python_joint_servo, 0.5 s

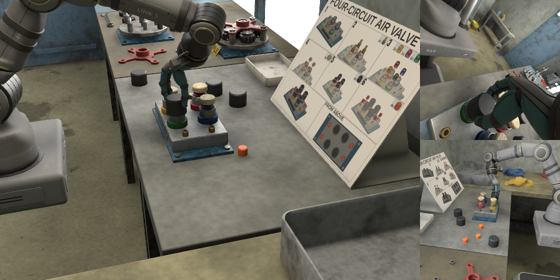R joints 11 27 -7 83 30 95 -136, 441 -34 105, 1 0 -100, -40 91 0, 42, tips 12 11 105, 20 66 106, 6 65 105. Torso joints 509. Base. Camera 253 -1029 562, 22 84 -49, 96 -27 -2
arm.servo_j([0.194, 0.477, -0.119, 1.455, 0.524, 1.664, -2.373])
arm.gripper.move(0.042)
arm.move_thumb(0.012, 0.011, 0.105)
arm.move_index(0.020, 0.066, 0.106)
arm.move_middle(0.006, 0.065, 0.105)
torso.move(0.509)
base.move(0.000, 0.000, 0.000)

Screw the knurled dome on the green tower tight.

arm.servo_j([0.161, 0.083, -0.212, 1.986, 0.772, 0.985, -1.646])
arm.gripper.move(0.024)
arm.move_thumb(0.015, 0.033, 0.101)
arm.move_index(0.019, 0.055, 0.103)
arm.move_middle(0.005, 0.055, 0.102)
